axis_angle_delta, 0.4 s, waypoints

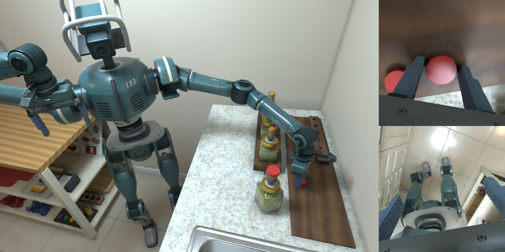R 321 -147 396, 0 0 -100, 0 -100 0, 110. L 515 593 23, 10 7 -99, 56 -83 0, 48. Base. Camera 937 92 761, -77 16 -61, 29 95 -11

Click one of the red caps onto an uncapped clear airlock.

right position: 0.0 0.0 0.0
left position: 0.0 0.0 -0.3; gripper: 2.8
base: 0.0 0.0 0.0
